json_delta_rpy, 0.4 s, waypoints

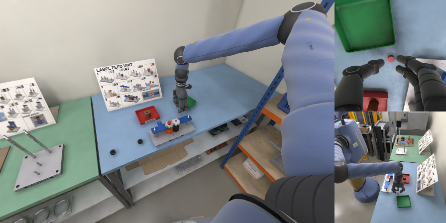R 763 -325 49, -1 0 -100, -99 -14 0, 30, tips 0 -27 176, 15 25 177, -15 26 178. Base. Camera 134 -33 674, 68 -22 -70, -32 -95 0

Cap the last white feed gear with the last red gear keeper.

{"arm": {"position": {"x": 0.6, "y": -0.3, "z": -29.3}, "rotation": {"roll": 0.0, "pitch": -0.2, "yaw": -0.6}, "thumb": {"thumb_x": 0.0, "thumb_y": 0.8, "thumb_z": 0.2}, "index": {"index_x": 0.0, "index_y": 0.1, "index_z": -0.1}, "middle": {"middle_x": 0.0, "middle_y": 0.1, "middle_z": -0.1}}}
